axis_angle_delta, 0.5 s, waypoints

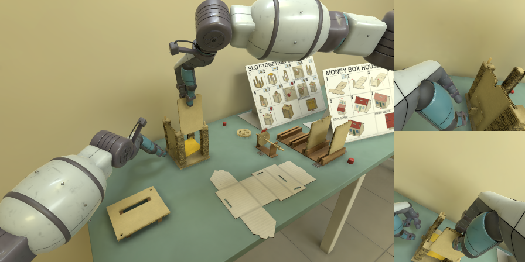R 827 61 255, 4 2 -100, 100 7 4, 1, tips 22 47 153, 30 67 155, 6 69 154. L 874 174 60, 15 -69 -70, -97 -25 5, 10, tips 21 -37 153, 23 -80 155, 9 -54 93. Base. Camera 209 265 517, 81 -30 -51, -37 -93 -6

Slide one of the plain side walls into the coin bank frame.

right position: 0.0 -0.1 -7.1; rotation: -0.17 -0.98 -0.06 0.7; gripper: 0.0; thumb: 0.3 1.5 -0.5; index: -0.1 -1.1 -0.4; middle: 0.0 -0.4 -0.2
left position: 0.0 0.0 0.0; gripper: 1.0; thumb: -0.1 0.0 0.0; index: 0.0 0.0 0.1; middle: 0.0 0.0 -0.1
base: 0.0 0.0 0.0
